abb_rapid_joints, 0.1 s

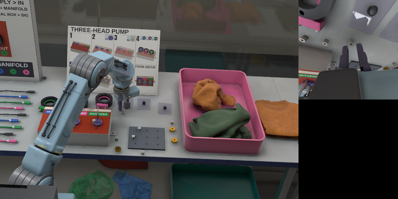R joints 29 45 7 83 -23 61 -66, 599 -249 39, 0 0 -100, 50 -87 0, 19. Torso joints 471. Camera -809 -322 1177, 79 -3 -61, 1 -100 5
MoveAbsJ [29.2,45.5,7.3,82.9,-22.9,60.8,-66.4], vmax, fine, tool0;
g_MoveTo 19.2;
Set_torso [471.2];

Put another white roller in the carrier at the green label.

MoveAbsJ [29.2,46.0,7.3,83.1,-22.8,60.0,-66.1], vmax, fine, tool0;
